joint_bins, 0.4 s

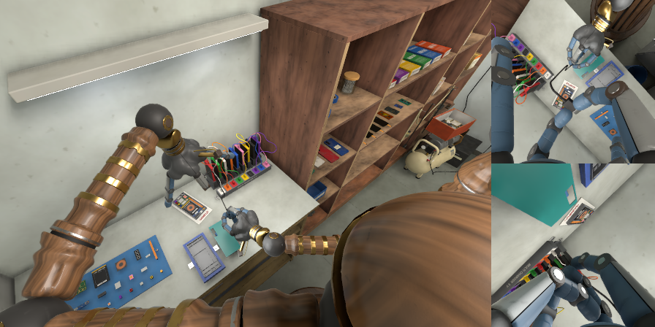R joints -5 -1 -45 87 -63 -44 73, 621 145 117, 92 14 -37, 37 3 93, 0, tips 0 33 116, 9 0 176, 0 -8 151, -9 0 176. L joints 59 76 -85 115 87 -88 55, 617 221 424, 1 -25 -97, -100 -1 -1, 10, tips 0 14 161, 129 0 171, 0 -16 161, -128 0 172. Torso joints 642. Base. Camera 138 368 1020, 55 -38 -74, -59 -81 -3

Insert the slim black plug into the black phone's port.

144 121 150 158 178 134 63 0 128 128 128 128 128 128 128 128 128 128 128 128 121 113 140 112 135 147 124 0 128 128 128 128 128 128 128 128 128 128 128 128 128 128 128 128
